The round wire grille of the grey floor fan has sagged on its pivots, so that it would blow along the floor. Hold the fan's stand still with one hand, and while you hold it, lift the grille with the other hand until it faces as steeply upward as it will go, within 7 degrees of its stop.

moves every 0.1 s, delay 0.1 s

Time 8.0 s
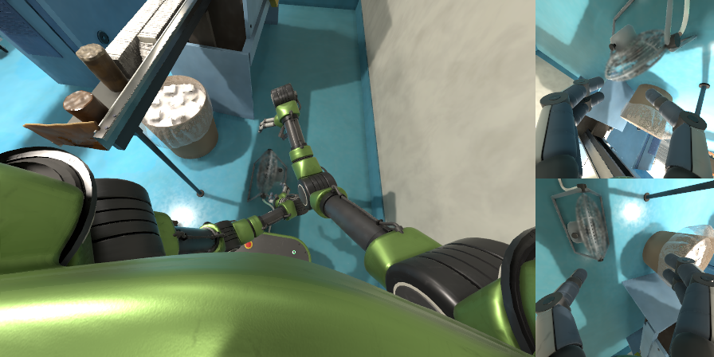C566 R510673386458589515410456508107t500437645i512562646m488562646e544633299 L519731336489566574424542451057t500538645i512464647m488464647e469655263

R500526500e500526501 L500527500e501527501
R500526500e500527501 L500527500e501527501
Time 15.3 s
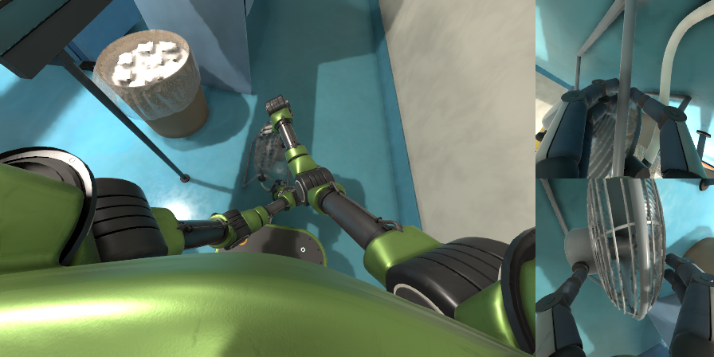C566 R511689389466593514407465508107t500437645i512562646m488562646e541630301 L517740348488566574424542451007t500512644i512485646m488492646e477652272

R517503497501500510500
R522506496502500513500
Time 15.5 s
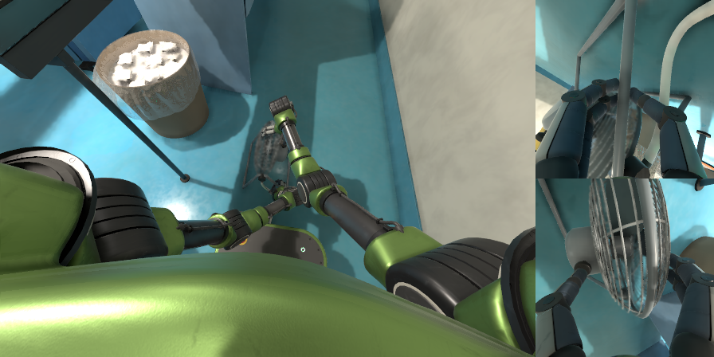C566 R513689389462591515408461508109t500437645i512563646m488564646e543631300 L517740348488566574424542451007t500512644i512485646m488492646e477652272

R526508496502500515500m500496501
R528511496502500515500m500492502
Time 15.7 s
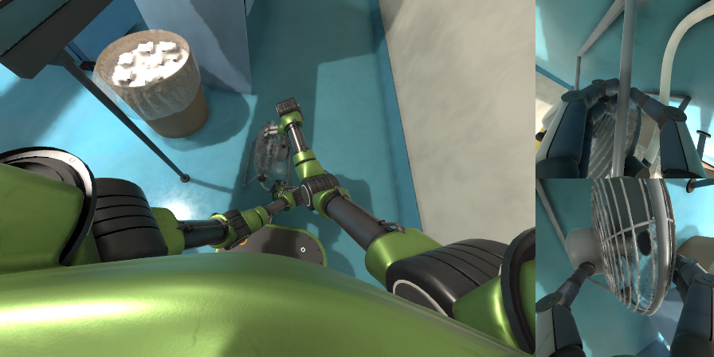C566 R516690389455588516412454507115t500437645i512568645m488570644e547634298 L517740348489566574424542451007t500512644i512485646m488492646e477652272

R529514496502501515500i500490503m500487504
R529516496502501516500i500486504m500483505
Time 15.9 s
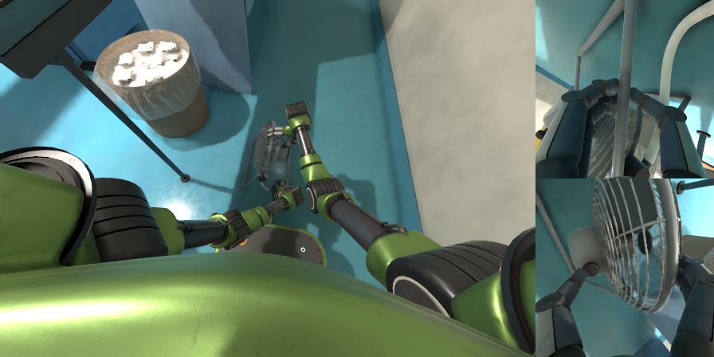C566 R520691388447583516416446506119t500437645i512572644m488574643e551636296 L518740348489566574424542451007t500512644i512485646m488492646e477652272

R530518496502501516500i500484504m500480505
R529520496501501516500i500481504m500477505
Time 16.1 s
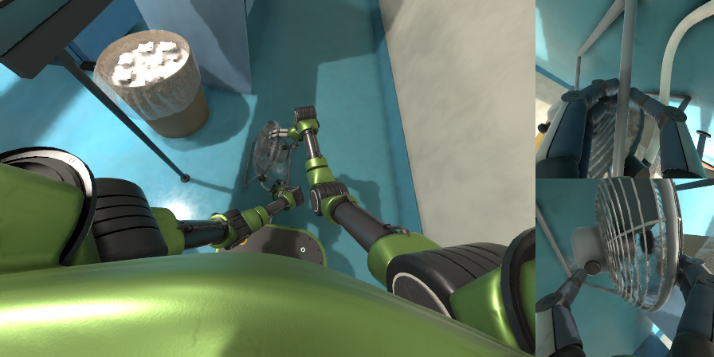C566 R525694388438576518423436505119t500437645i512572644m488574643e556639294 L517740348489566574424542451007t500512644i512485646m488492646e477652272

R526522496501501515500i500480504m500475505 L500499499
R524524496501501515500i500479504m500474505
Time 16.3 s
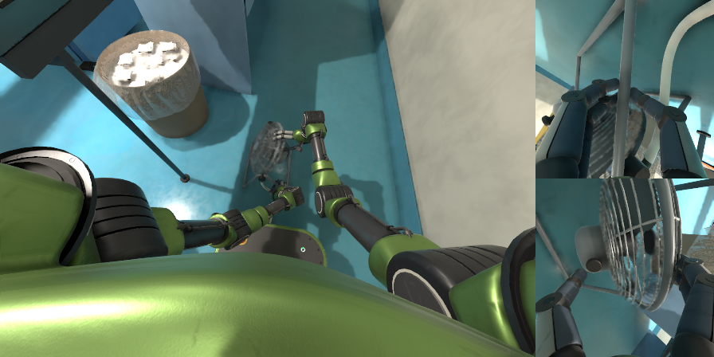C566 R527696388432572518428431505117t500437645i512571644m488572644e558640293 L517740349488566574424542451007t500512644i512485646m488492646e477652272

R522526496501501514500i500478504m500473505
R520527496501501513500i500478504m500472504
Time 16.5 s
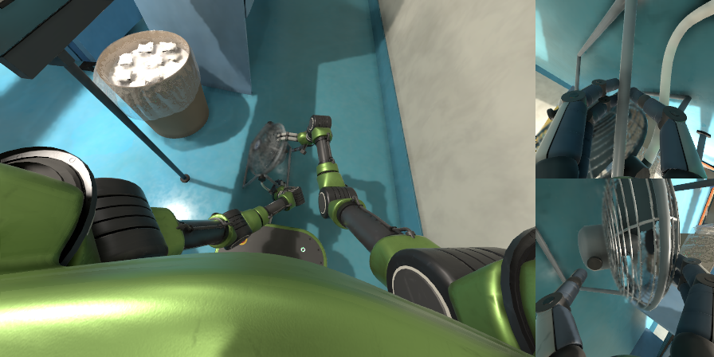C566 R531699388426565519435424504115t500437645i512568645m488570644e561640292 L517740349488566574424542451007t500512644i512485646m488492646e477652272

R517527497500501512500i500478504m500472504
R514526497500501510500i500478504m500471504
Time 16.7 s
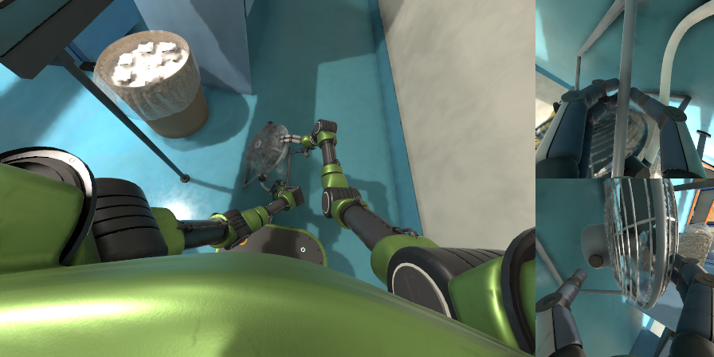C566 R534702387421558519442419503112t500437645i512566646m488567645e564641292 L517740349488566574424542451007t500512644i512485646m488492646e477652272

R511524497500501508500i500478503m500472504
R508522498499502507500m500472503 L501499499
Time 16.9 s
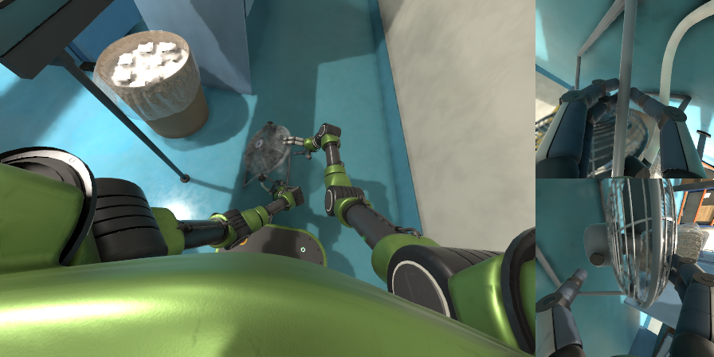C566 R536705387416550520449414502110t500437645i512563647m488564646e567640294 L517740349488566574424542451007t500512644i512485646m488492646e477652272

R506519498499501505500i500479502m500473503
R504517498499501503500
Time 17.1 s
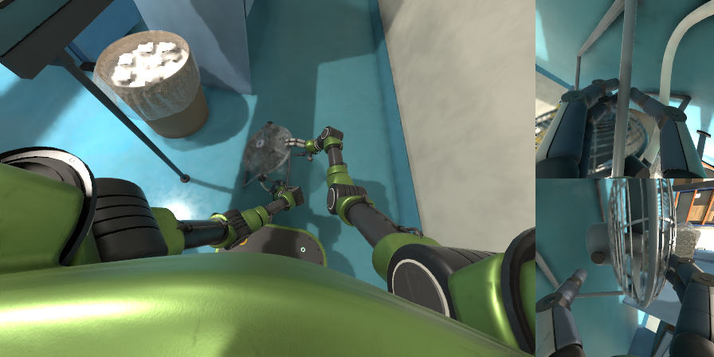C566 R537707387414547520452412502108t500437645i512561647m488563646e568639294 L517740349488566574424542451007t500512644i512485646m488492646e477652272

R502515499499501502500i500482502
R500513499m500476502
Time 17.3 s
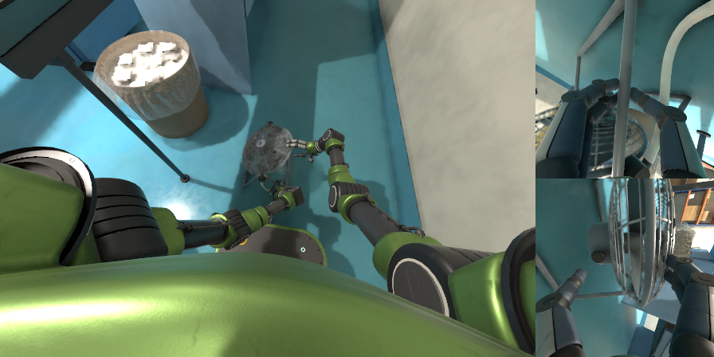C566 R538709387413544521455411501106t500437645i512560647m488561647e569638295 L517740349488566574424542451007t500512644i512485646m488492646e477652272

R499509499i500484502
R498505499i500485502
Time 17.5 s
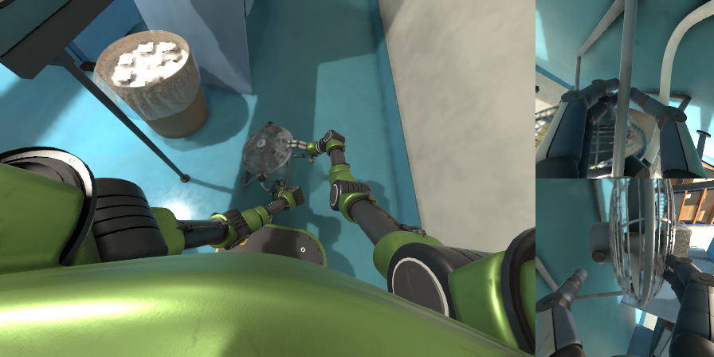C566 R538710387412542521457410501106t500437645i512559647m488560647e570637296 L517740349488566574424542451007t500512644i512485646m488492646e477652272

R496502499497501495500m500478502
R495500500497501494500i500487502
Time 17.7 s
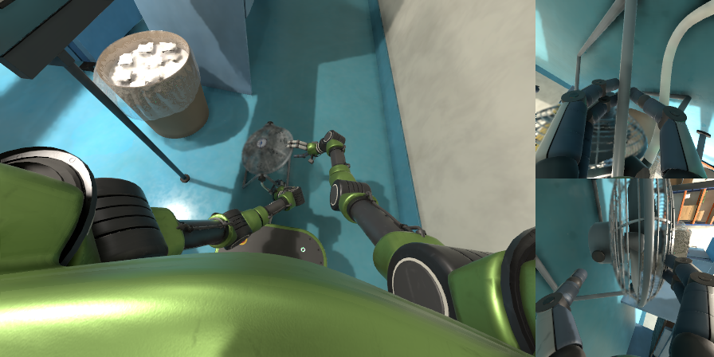C566 R538710387412542521457410501105t500437645i512558647m488559647e570637296 L517740349488566574424542451007t500512644i512485646m488492646e477652272

R495500500497500494500m500480502
Ri500490501m500482502 L500499499
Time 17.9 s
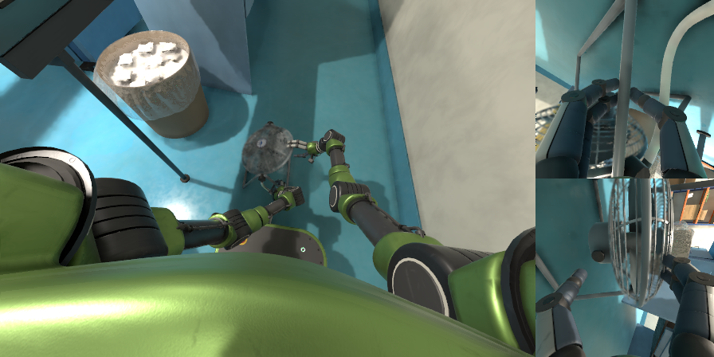C566 R538709387413544521455411501102t500437645i512556648m488556647e569638295 L517740349488566574424542451007t500512644i512485646m488492646e477652272

Ri500492501m500484502
Ri500495501m500486503
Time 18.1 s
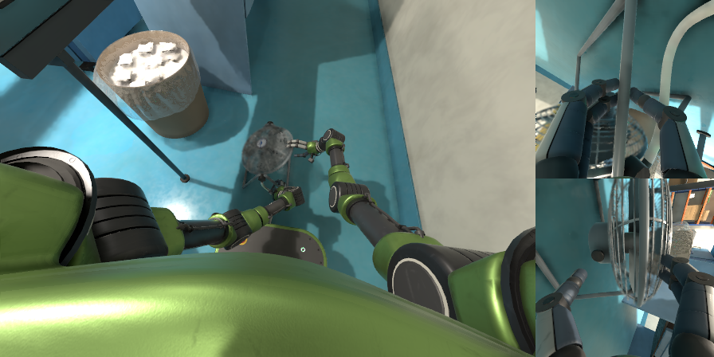C566 R538709387413545520454411502101t500437645i512555648m488556648e569638295 L517740349488566574424542451007t500512644i512485646m488492646e477652272

Ri500496501m500487503
Ri500497500m500489502
R496504500i500498500m500490502 Lt500490496i500511496m500508496
R498501499498501496500i500499500m500491502 Lt500497499i500504499m500503499
R501497498498501495500i500501500m500491502 Lt500501500i500499500m500499500
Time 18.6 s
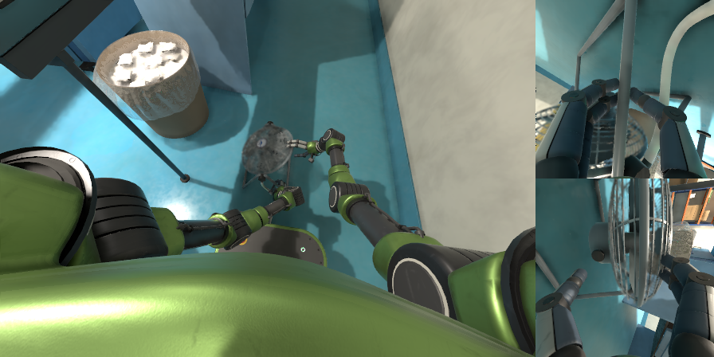C566 R538709387413545520454411502102t500437645i512556648m488557648e569638295 L517740349488566574424542451007t500512644i512485646m488492646e477652272

R506491496497501494500i500502500m500492501 Lt500502500i500498500m500498500
R512484495497501494500i500503500m500494501 L500499499t500503500i500497500m500497500
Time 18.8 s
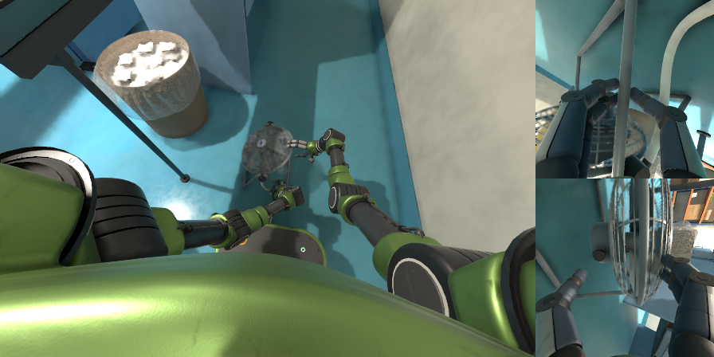C566 R539708386414547521453412503102t500437645i512556648m488556648e569639293 L517740348488566574424542451010t500514645i512484647m488490647e477652272

R517477494497501493500i500505499m500496500 Lt500504500i500496500m500496500
R520472493497501493500m500505499 L500498499t500512501i500488500m500483500
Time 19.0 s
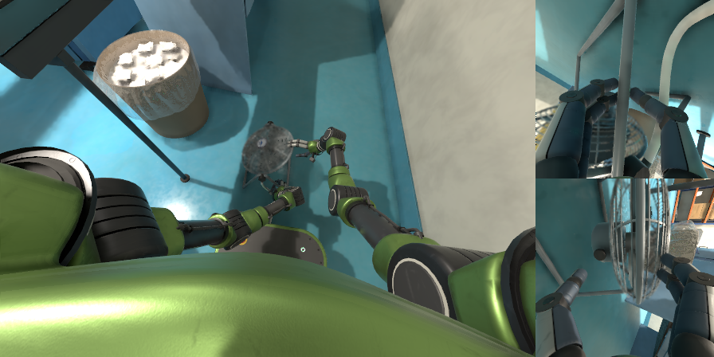C566 R540706385415549520450413504100t500437645i512558648m488552649e569640292 L517740348488566574424541451012t500515645i512483647m488489647e477652272

R520469493497501492500m500510498 L501494495t500520501i500481500m500476500
R520468494497501492500 L501489489t500519501i500483500m500478500
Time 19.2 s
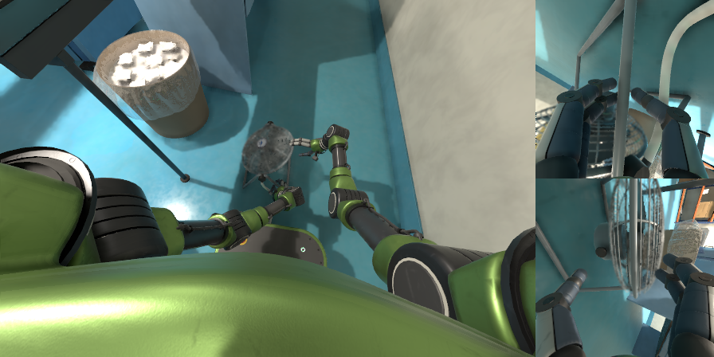C566 R545701384418554520446416506103t500437645i512561647m488554648e570642289 L517740348488566574424541451028t500522645i512476647m488480647e476652271

R519467494497501491500i500501500m500506499 L503481481t500513500
R518466495497500491500m500503499 L503474474
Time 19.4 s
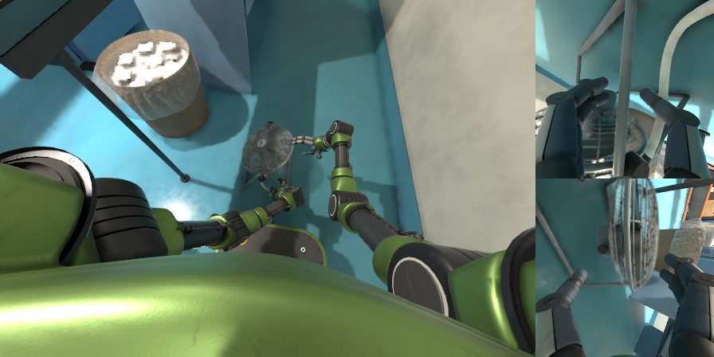C566 R548696383421558520442419508106t500437645i512561647m488560647e570643288 L517738346488566574424542451053t500535646i512465647m488466647e474653269

R516466495497500491500 L504466469
R515467495498500491500 L504462467
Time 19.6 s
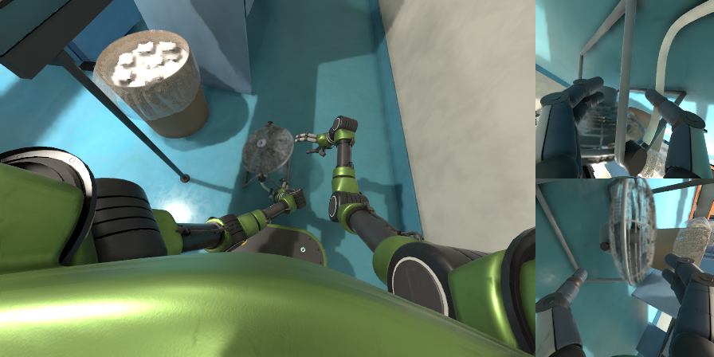C566 R551692383424562519439422509107t500437645i512562647m488561647e570643288 L518735343488566574424542451058t500538646i512463647m488463647e473654267

R512471496498500492500 L504463470
R510476497498500494500 L503468475
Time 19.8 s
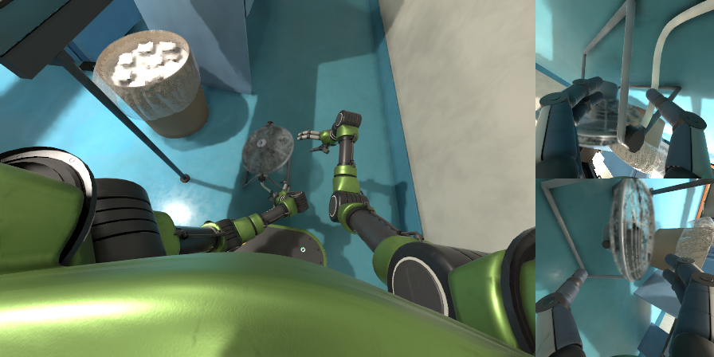C566 R553686382427566519435425510108t500437645i512562647m488562647e570643288 L519728337489566574424542451060t500539646i512462647m488462647e469655264

R507482498499500495500 L502476482
R505487499 L501483488
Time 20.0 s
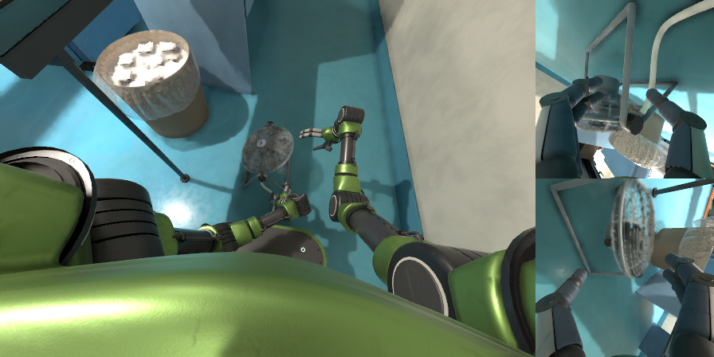C566 R555682381430569518432428511108t500437645i512562647m488562646e570642289 L520723333489566574424542451060t500539646i512462647m488462647e466656261

R502492499499500498500 L500491493
hold
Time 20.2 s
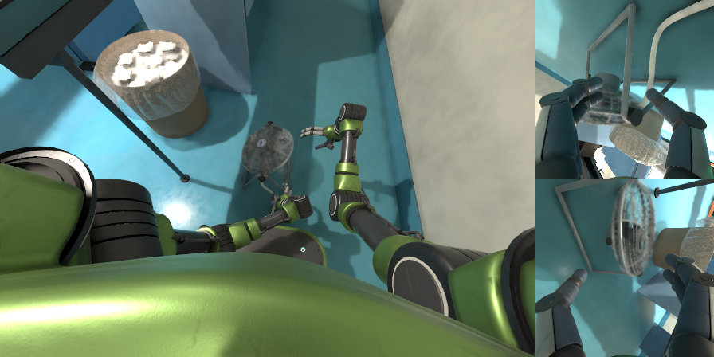C566 R556680381432571518430430511108t500437645i512562647m488562646e570642289 L520719330488566574424542451060t500539646i512462647m488462647e464656260

L500498499
R500500499500500500500
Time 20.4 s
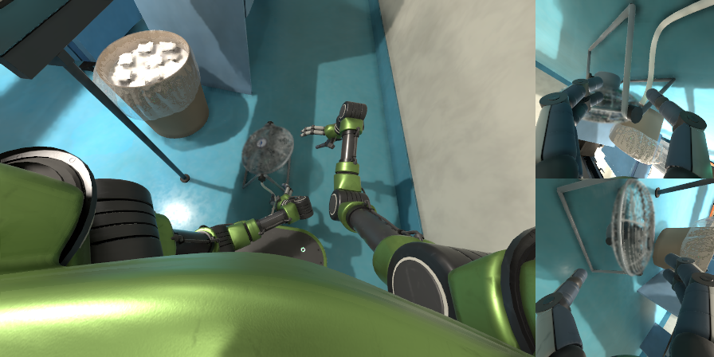C566 R557679381432571517429430512108t500437645i512562647m488562646e570642289 L520719330488566574424541451060t500539646i512462647m488462647e464656260

hold
hold
hold
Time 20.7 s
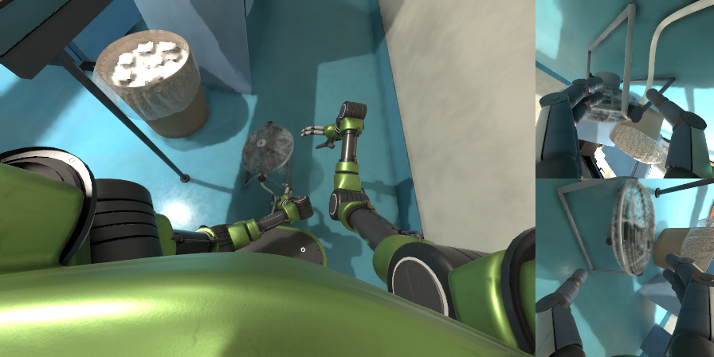C566 R557679381432571517429430512108t500437645i512562647m488562646e570642289 L520718330488566574424541451060t500539646i512462647m488462647e464656260

hold
L501500500
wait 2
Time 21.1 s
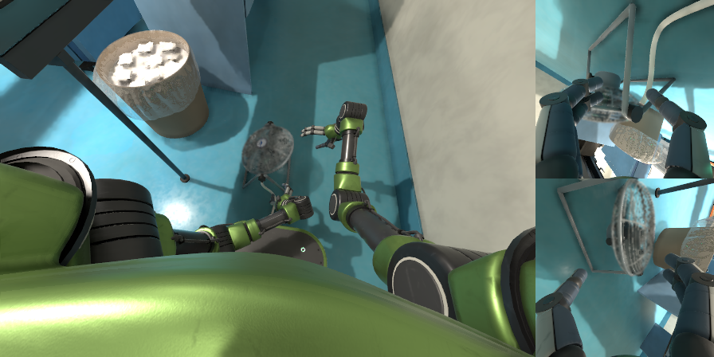C566 R557679381432571517429430512108t500437645i512562647m488562646e570642289 L520718330488566574424541451060t500539646i512462647m488462647e464656260

hold
hold
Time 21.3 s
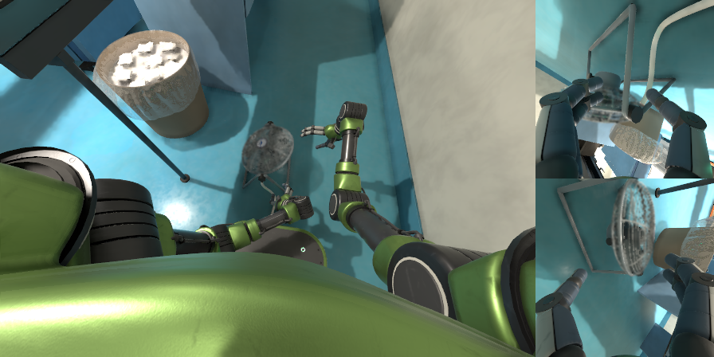C566 R557679381432571517429430512108t500437645i512562647m488562646e570642289 L520718330488566574424542451060t500539646i512462647m488462647e464656260

hold
hold
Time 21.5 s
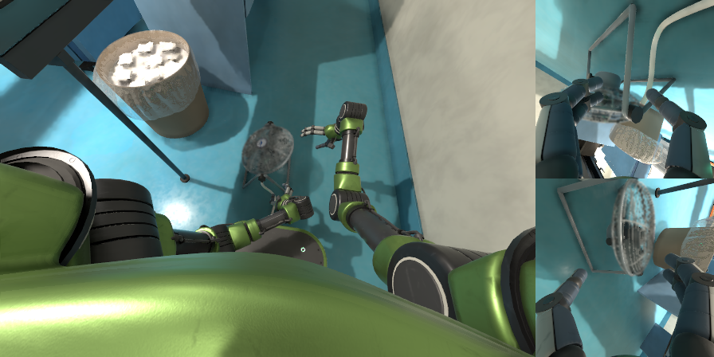C566 R557679381432571517429430512108t500437645i512562647m488562646e570642289 L520718330488566574424542451060t500539646i512462647m488462647e464656260

hold
hold
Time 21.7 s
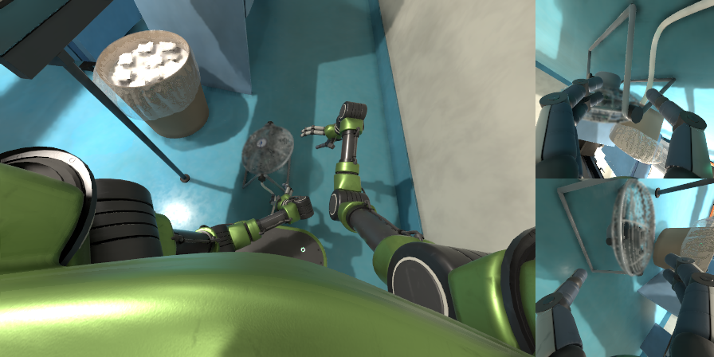C566 R557679381432571517429430512108t500437645i512562647m488562646e570642289 L520718330488566574424541451060t500539646i512462647m488462647e464656260

hold
hold
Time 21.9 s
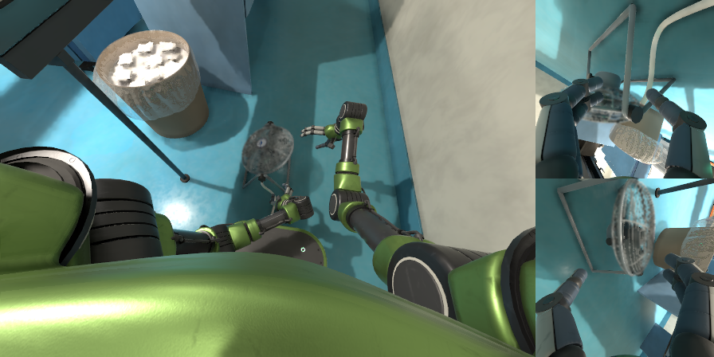C566 R557679381432571517429430512108t500437645i512562647m488562646e570642289 L520718330488566574424541451060t500539646i512462647m488462647e464656260

done
